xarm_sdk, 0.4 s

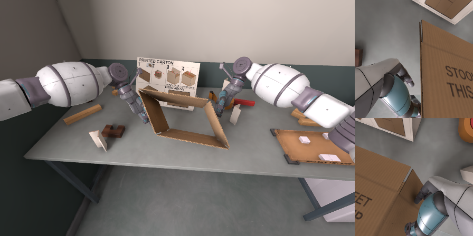R 701 -255 963, -76 57 -31, 36 -2 -93, 37, tips 22 20 153, 21 101 155, 9 54 93. L 703 48 960, -77 -57 -30, -33 -5 94, 33, tips 24 -22 154, 22 -96 155, 9 -54 92. Base. Head -7 43. Camera 211 -10 1420, 73 -9 -68, -12 -99 0
right.set_servo_cartesian([700.8, -254.9, 962.8, -108.2, -10.8, 56.8])
right.set_gripper_position(266)
right.move_thumb(21.6, 20.1, 153.4)
right.move_index(20.6, 101.1, 154.6)
right.move_middle(8.8, 54.4, 93.2)
left.set_servo_cartesian([702.7, 48.2, 960.2, 107.7, -8.6, -56.3])
left.set_gripper_position(235)
left.move_thumb(24.0, -21.7, 153.7)
left.move_index(21.7, -96.0, 154.8)
left.move_middle(8.7, -53.9, 92.4)
base.move(0.0, 0.0, 0.0)
head.move(-6.9, 42.8)

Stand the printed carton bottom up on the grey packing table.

right.set_servo_cartesian([700.6, -277.8, 979.4, -115.1, -16.1, 58.4])
right.set_gripper_position(255)
right.move_thumb(21.5, 20.2, 153.4)
right.move_index(21.6, 97.5, 154.5)
right.move_middle(8.8, 54.4, 93.4)
left.set_servo_cartesian([701.9, 73.0, 978.8, 114.0, -14.6, -58.3])
left.set_gripper_position(248)
left.move_thumb(21.8, -20.0, 153.7)
left.move_index(21.7, -96.2, 154.8)
left.move_middle(8.6, -53.9, 92.0)
